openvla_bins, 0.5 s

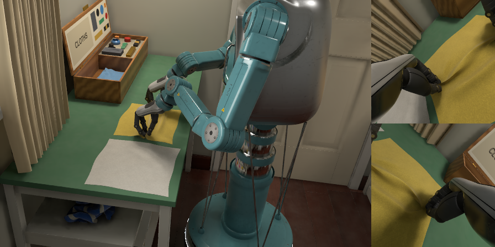R -114 -66 1563, -8 85 52, -99 -14 8, 0, tips 14 41 122, 21 49 124, 4 59 123. L -139 29 1399, -8 85 52, 99 14 -8, 0, tips 15 -38 125, 22 -51 126, 5 -51 125. Base. Camera 1493, 7 -85 -52

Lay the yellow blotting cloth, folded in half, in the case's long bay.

128 119 122 128 128 128 0 128 129 128 128 128 128 128 127 128 129 119 122 128 128 128 0 128 128 128 128 128 128 128 128 128 128 128 128
